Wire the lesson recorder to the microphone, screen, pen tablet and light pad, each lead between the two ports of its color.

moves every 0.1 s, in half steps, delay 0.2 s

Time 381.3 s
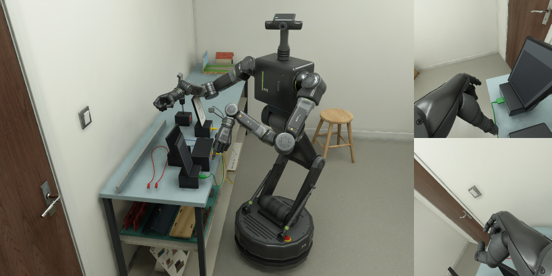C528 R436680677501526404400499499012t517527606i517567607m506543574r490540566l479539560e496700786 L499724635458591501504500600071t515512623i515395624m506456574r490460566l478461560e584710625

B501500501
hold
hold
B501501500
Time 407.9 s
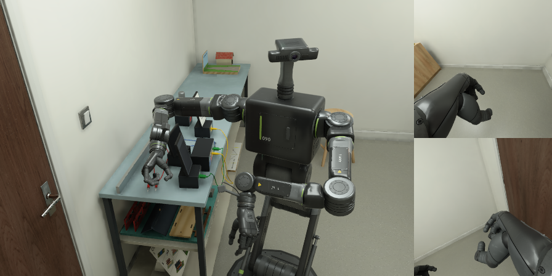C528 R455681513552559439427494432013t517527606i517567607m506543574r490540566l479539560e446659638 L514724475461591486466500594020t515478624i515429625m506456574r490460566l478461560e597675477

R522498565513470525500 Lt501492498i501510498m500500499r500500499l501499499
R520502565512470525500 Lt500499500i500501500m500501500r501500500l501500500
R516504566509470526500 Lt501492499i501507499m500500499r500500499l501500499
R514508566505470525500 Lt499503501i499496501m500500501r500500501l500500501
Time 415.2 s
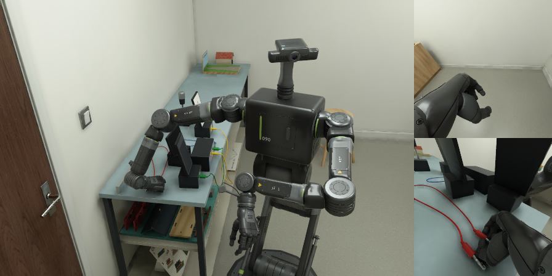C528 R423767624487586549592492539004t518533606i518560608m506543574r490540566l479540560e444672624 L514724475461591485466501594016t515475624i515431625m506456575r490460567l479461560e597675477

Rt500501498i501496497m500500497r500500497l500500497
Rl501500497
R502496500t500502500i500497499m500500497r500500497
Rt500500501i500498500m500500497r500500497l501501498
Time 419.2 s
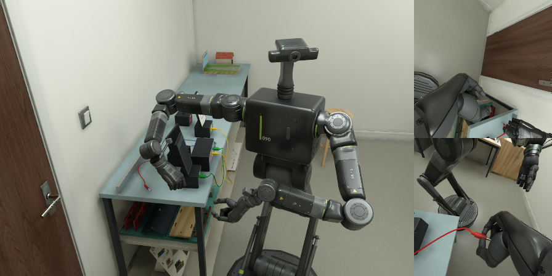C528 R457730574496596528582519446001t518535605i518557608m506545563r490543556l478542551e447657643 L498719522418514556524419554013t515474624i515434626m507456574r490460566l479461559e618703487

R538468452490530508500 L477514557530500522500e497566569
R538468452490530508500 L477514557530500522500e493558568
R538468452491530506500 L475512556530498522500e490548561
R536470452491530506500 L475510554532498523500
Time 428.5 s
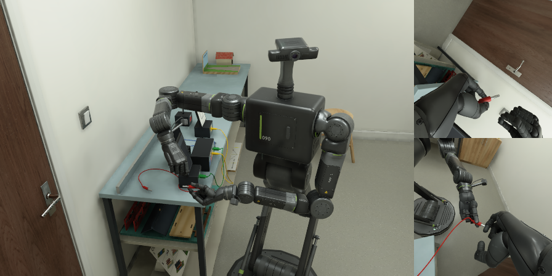C528 R460703566497598518562517424012t518528606i518566608m506544574r490540566l479539560e451653650 L475717553418452531554417513000t514464624i516442626m507455563r490457556l478458550e605734540

R441548564507472493500e506508509 Le498500491
R443554560508470491500
R444560556508472491500
R447564555508472491500
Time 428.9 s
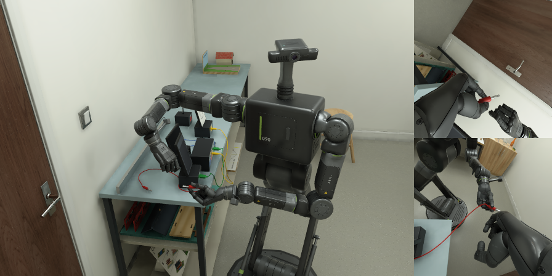C528 R449710578498598522575516436012t518528606i518566608m506544574r490540566l479539560e452654652 L475717553418452531554417513000t514464624i516442626m507455563r490457556l478458550e605734539

R447564555505472493500
R449562553505472493500
R449562555508472491500
R447562555508472491500
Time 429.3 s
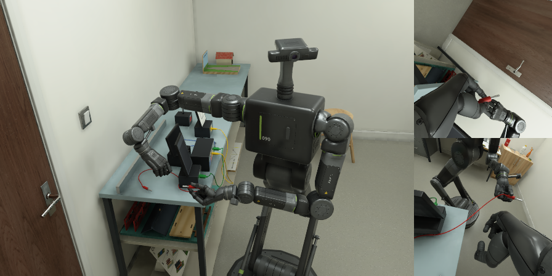C528 R438723590500597526587513453012t518528606i518566608m506544574r490540566l479539560e451655650 L475717553418452531554417513000t514464624i516442626m507455563r490457556l478458550e605734539

R449560555508472491500
R448560557508472491500
R448560559508472491500
R450562558506474491500
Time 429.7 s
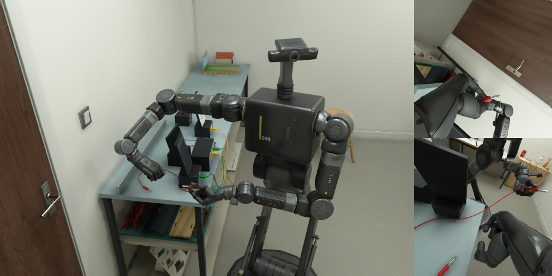C528 R427736602501595531596508472012t518528606i518566608m506544574r490540566l479539560e447658642 L475717553418452531554417513000t514464624i516442626m507455563r490457556l478458550e605734539

R453560554506474491500
R463550544505480493500
R476536530505486497500
R489518514502492498500
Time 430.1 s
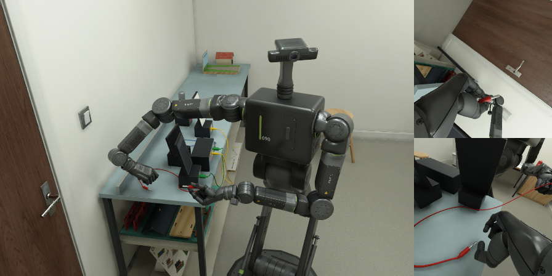C528 R416749614502594535599502490012t518528606i518566608m506544574r490540566l479539560e444665631 L475717553418452531554417513000t514464624i516442626m507455563r490457556l478458550e605734539

hold
hold
hold
hold
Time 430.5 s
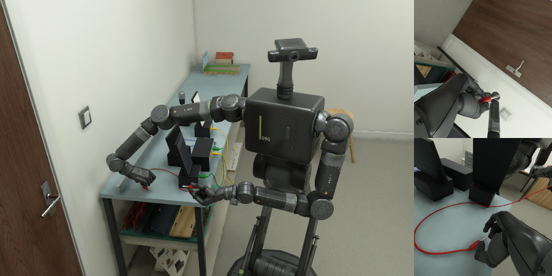C528 R412754618502593537600499497012t518528606i518566608m506544574r490540566l479539560e443669625 L475717553418452531554417513000t514464624i516442626m507455563r490457556l478458550e605734538

R503498496502492502500
R505498497504482503500
R507500495506474503500e498488498
R509500494506468503500
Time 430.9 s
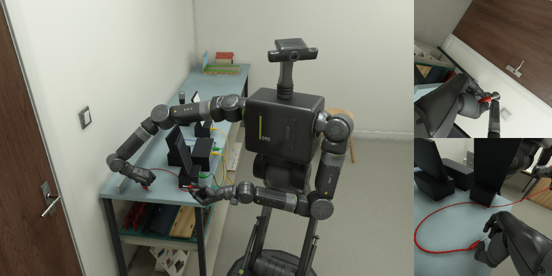C528 R412754618499593538600500500012t518528606i518566608m506544574r490540566l479539560e443669626 L475717553418452531554417513000t514464624i516442626m507455563r490457556l478458550e605734538

R512498492506464503500
R511498494506464501500
R509500496508464502500
R509500496507464503500
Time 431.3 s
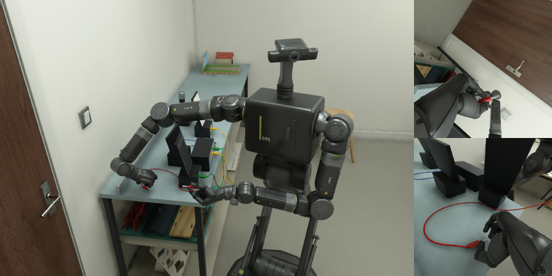C528 R414754617487591540596502526012t518528606i518566608m506544574r490540566l479539560e443666627 L475717553418452531554417513000t514464624i516442626m507455563r490457556l478458550e605734538

R511500496507464503500
R511498496506464503500
R511498494506464503500
R509498494506464503500
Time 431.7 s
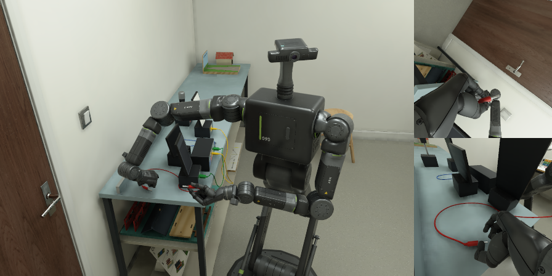C528 R415755617476589540588502548012t518528606i518566608m506544574r490540566l479539560e443665627 L475717553418452531554417513000t514464624i516442626m507455563r490457556l478458550e605734539

R509500496508464502500
R509500498508466502500
R509500498506472503500
R507498497504482503500
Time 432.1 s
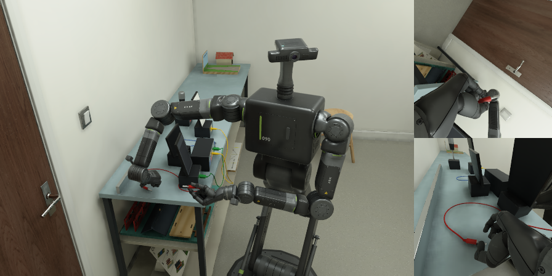C528 R416755616465586536573501569012t518528606i518566608m506544574r490540566l479539560e443665629 L475717553418452531554417513000t514464624i516442626m507455563r490457556l478458550e605734539

R504498499502490500500
hold
hold
hold
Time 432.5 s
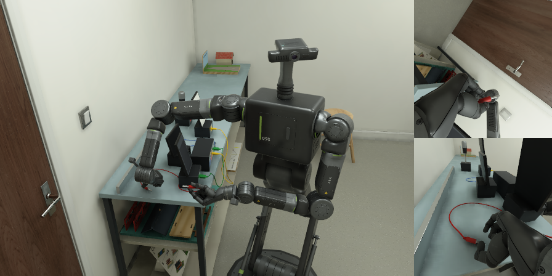C528 R417755616460585533564500577012t518528606i518566608m506544574r490540566l479539560e444665629 L475717553418452531554417513000t514464624i516442626m507455563r490457556l478458550e605734539

R495510503500498500500
R490522508500494500500
R487528514500492500500e497506485
R487528514500494502500
R486526509500496502500
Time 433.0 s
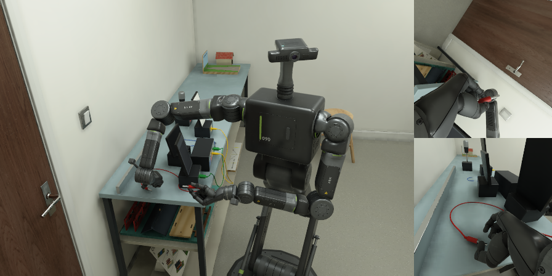C528 R415758617459585532562500578012t518528606i518566608m506544574r490540566l479539560e443666628 L475717553418452531554417513000t514464624i516442626m507455563r490457556l478458550e605734539

R488526508
R491522506
R493516505
R495510503
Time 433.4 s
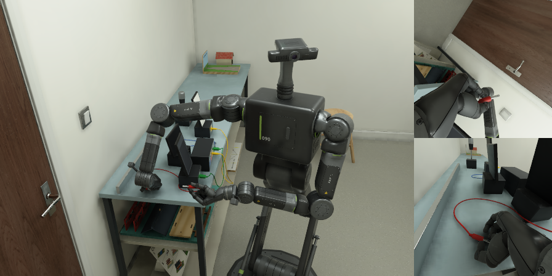C528 R413764619458585531560500580012t518528606i518566608m506544574r490540566l479539560e443667626 L475717553418452531554417513000t514464624i516442626m507455563r490457556l478458550e605734539

R497506504
hold
R500500500
hold
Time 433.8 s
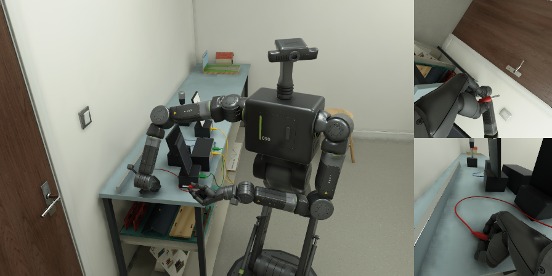C528 R411767620458585531560500580012t518528606i518566608m506544574r490540566l479539560e443669624 L475717553418452531554417513000t514464624i516442626m507455563r490457556l478458550e605734539

hold
hold
Rt500505500i500495500
hold
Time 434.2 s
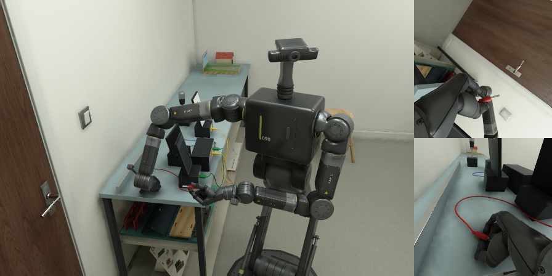C528 R411767620458585531560500580012t518528606i518566608m506544574r490540566l479539560e443669624 L475717553418452531554417513000t514464624i516442626m507455563r490457556l478458550e605734539

hold
Ri501495500
Ri501495500
Rt500502500i501495500
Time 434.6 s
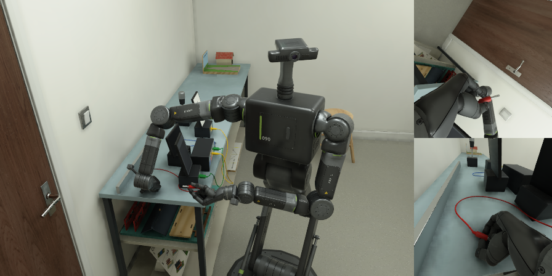C528 R411767620458585531560500580004t518533606i518561608m506544574r490540566l479539560e443669624 L475717553418452531554417513000t514464624i516442626m507455563r490457556l478458550e605734539

Rt500499500i500499500
Rt500501499i500498499m500500499r500500499l500500499
Rt500503498i500497498m500500497r500500497l500500497
Rl501500497
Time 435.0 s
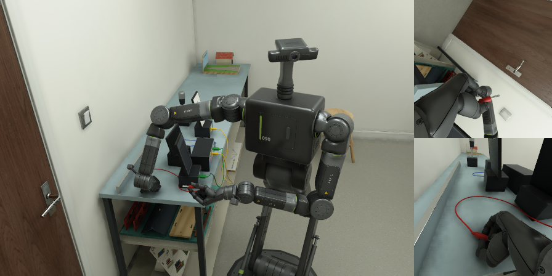C528 R411767620458585531560500580003t518532606i519558608m506544574r490540566l479539559e443669624 L475717553418452531554417513000t514464624i516442626m507455563r490457556l478458550e605734539

Rt501505498i501495498m500500497r500500497
R500500498t500502499i500497499m500500497r500500497l501501497
Rt500501500m500500497
Rm500500497r500501498l500501498
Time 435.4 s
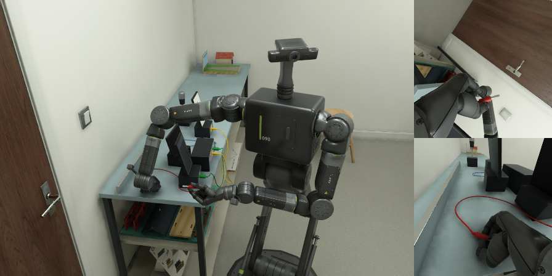C528 R411767620458585531560500580001t518534606i519557607m507544570r490540562l479539556e443669624 L475717553418452531554417513000t514464624i516442626m507455563r490457556l478458550e605734539

Rt500502499
Rr500501499
Rt500503499i501496499m500501499r500501498l500501499
Rt500503498m500501498
Rt500504498i501495498m500501498r500501498l500501498
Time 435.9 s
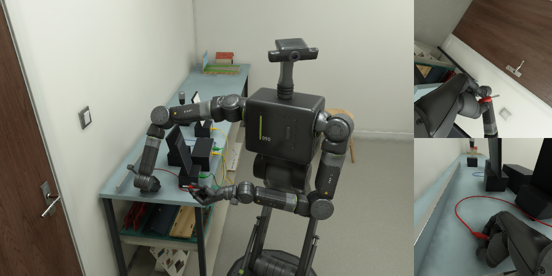C528 R411767620458585531560500580002t518534606i518557608m507544567r490541560l479540554e443669624 L475717553418452531554417513000t514464624i516442626m507455563r490457556l478458550e605734539

Rm500500498r499501498
Rm500500498r499501498l500500498
R500498498t501506497i501494497m500500499l500500499
R502494498t502514492i503487492m500500501r500500501l500500501
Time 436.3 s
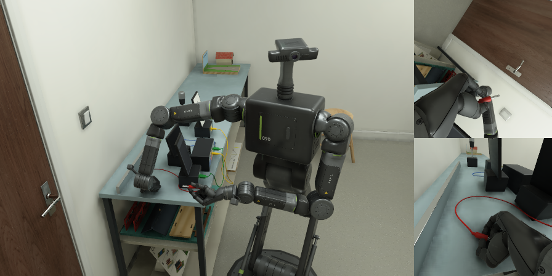C528 R411767620458585531560500580002t518534606i519557608m507545565r490542558l479541552e443669624 L475717553418452531554417513000t514464624i516442626m507455563r490457556l478458550e605734539

R503490496t503522487i505480486r500500501
R509478494t502518490i504483489m500500499r500500499l501500500
R516470489t501514493i503487492m500501498r500501498l500501498
R514476491t501510495i502490494
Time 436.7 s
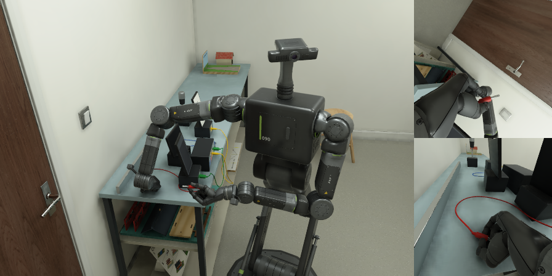C528 R411766620458585531560500580000t518535605i519557607m507545565r490543558l478541553e443668625 L475717553418452531554417513000t514464624i516442626m507455563r490457556l478458550e605734539

R507488495
hold
hold
hold
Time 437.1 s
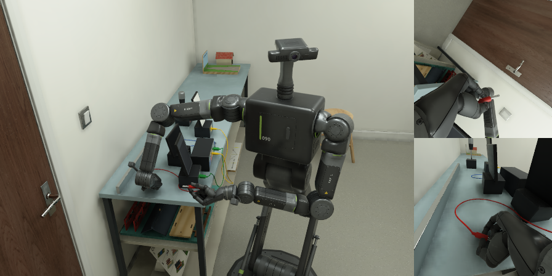C528 R413762619458585531560501580001t518535606i519557607m507546563r490543556l478542551e443667627 L476717553418452531554417513000t514464624i516442626m507455563r490457556l478458550e605734538

R505474495 L503498486498500498500
R508454491 L503496474494498497500
R507452485498500500500 L503494462491498496500
R502464478494500497500t501512494i502489494 L503496454489498496500
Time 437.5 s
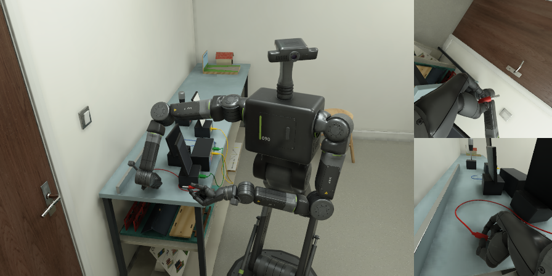C528 R414758618458585531560501580001t518535606i519557607m507546563r490543556l478542551e444665629 L475717551417453532553416515000t513463624i516442626m507455563r490457556l478458550e605734537

R498468467493500497500t501510495 L503496442485496493500
R498464459491500496500i502490494 L507496432482494490500
R498454447487502495500 L511492421478494490500e505482444
R500446437483502495500 L517490414478494490500
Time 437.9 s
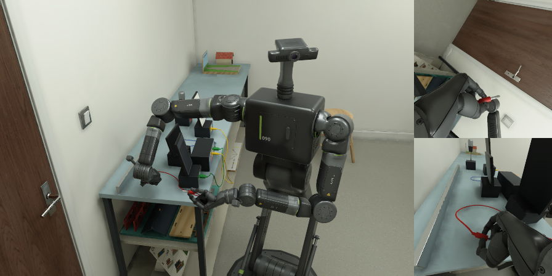C528 R414751612460588527560503580001t518535606i519557607m507546563r490543556l478542551e444662631 L476716540414461534548416525000t513463624i516442626m507455563r490457556l478458550e605732530

R503440423479502494500 L520490410476494489500
R506440418479502492500 L523492415476494487500
R507440412479502492500 L527490416476494487500
R509442410477500493500 L531488416476494489500e522470439
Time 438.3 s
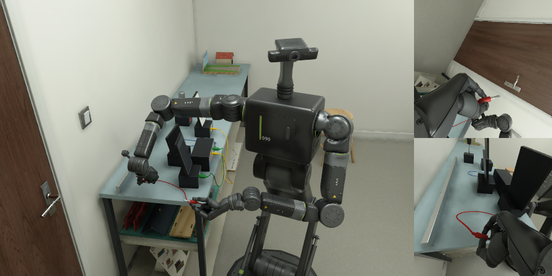C528 R414741599464592517561510578001t518535606i519557607m507546563r490543556l478542551e444660631 L479716525411472536541417539000t513463624i516442626m507455563r490457556l478458550e607728520

R513444411477500493500 L534490417476494489500
R518444410477502491500e492484468 L538490420476494489500
R520448410477502491500 L540490422476494489500
R522450407477502493500 L543490425476494489500
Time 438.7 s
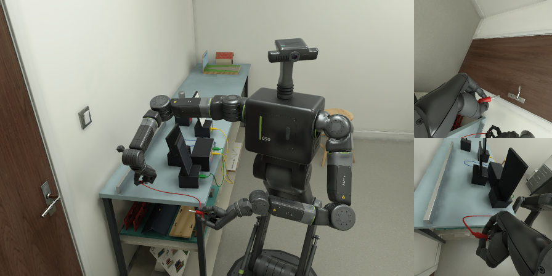C528 R416730581469595502563519576001t518535606i519557607m507546563r490543556l478542551e442658627 L485714508407486535532422554000t513463624i516442626m507455563r490457556l478458550e612723508

R528452410479502494500 L545488427478494490500e537464458
R532452410477502493500 L549488428476494489500
R535456413477500491500 L551490428476494489500
R538458412477500491500 L554490431476494487500
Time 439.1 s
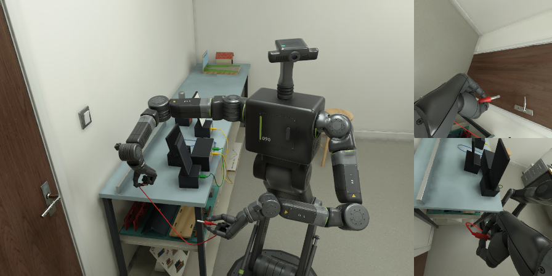C528 R422719559475596485565528570001t518535606i519557607m507546563r490543556l478542551e441655617 L495713490405501532522432569000t513463624i516442626m507455563r490457556l478458550e622714497

R541458412477502491500 L556488433476494487500
R547460413477502493500 L557488436476494489500e548462475
R551464416477502493500 L559490436476494489500
R555464417477500493500e501490465 L561488438476494489500
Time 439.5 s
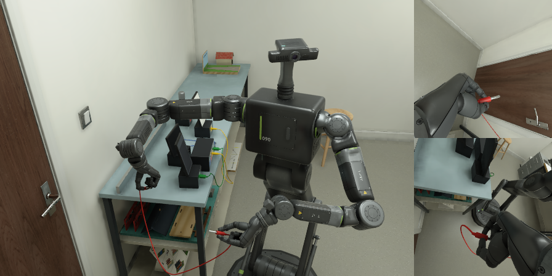C528 R431711540480594471568535565001t518535606i519557607m507546563r490543556l478542551e441653609 L506712476405515527514443581000t513463624i516442626m507455563r490457556l478458550e631707492

R558466420477500491500t502511494i503488493e502490468 L562488441476494489500
R562468420475500491500t501510495i502489494e502492468 L564490441476494489500
R566470423475502491500 L564488441476494489500
R569472426477502493500t501512494i502488493 L566488446476494489500
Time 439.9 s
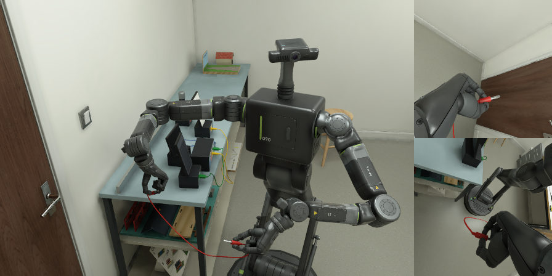C528 R441705525485589458570540559001t518535606i518557607m507546563r490543556l478542551e441652604 L517710465405525520507455589000t513463624i516442626m507455563r490457556l478458550e639702490

R573474429477502493500t501511494i502489493 L565488447476494489500
R574476433477500491500t501510495i500489494 L567490448476494487500e551462502
R578478436477500491500t503513493i496488493 L569490448476494487500
R581478438477502491500t504512494i497489493e506500471 L569490450476494489500
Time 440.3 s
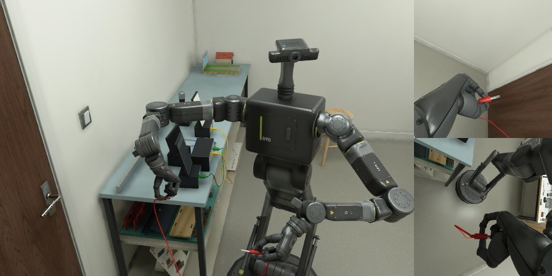C528 R455700509488582444573545551000t516535606i526555607m507546563r490543556l478542551e442652597 L530709453407536511500471596000t513463624i516442626m507455563r490457556l478458550e649696489

R584482443477502493500t503510495i502490494e506500471 L568492454478494490500
R586482445475502493500t502513493i502487492e508504471 L568490456478494490500e543468510
R587484450475500491500t502516491i501485490e508508469 L561490461480496490500
R589484450475500491500t502515492i503486491e511506465 L554488464480496490500
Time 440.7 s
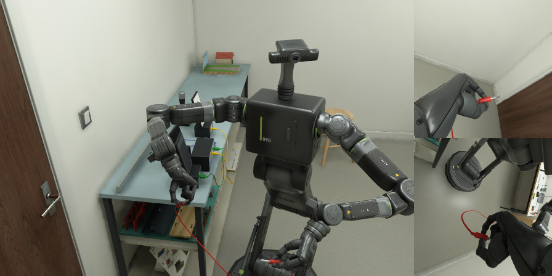C528 R474696494492572431577549542001t518535606i518556608m507546563r490543556l478542551e443653589 L546708441411545499493489599000t513463624i516442626m507455563r490457556l478458550e662688491

R590492456477500491500e511510465 L547498470483496493500
R594488457477502491500t503518490i504483489e511508465 L542492473485496493500
R595494463477502491500t503520488i504481487e514510462 L534498482489496494500
R598488466477500493500i504482487 L527490487491498496500
